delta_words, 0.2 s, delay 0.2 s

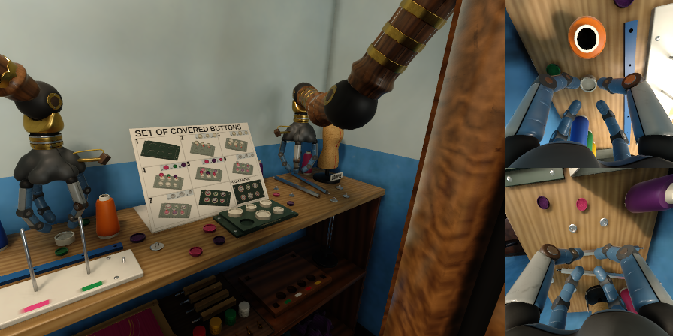R 189 294 1005, 0 100 0, 23 0 97, 36, tips 0 -28 179, 28 0 179, 0 28 179, -28 0 179. L -455 327 585, 0 100 0, 95 0 -31, 52, tips 0 36 179, 36 0 179, 0 -36 179, -36 0 179. Base. Camera 392, 1 29 96, 100 -4 0

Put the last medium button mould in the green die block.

R up 1 near 1 open 1t500500500i500500500m500500500r500500500 L right 2 up 1 away 5 tipaway 0 open 1t500499499i500500500m500500500r500500500 B500500500
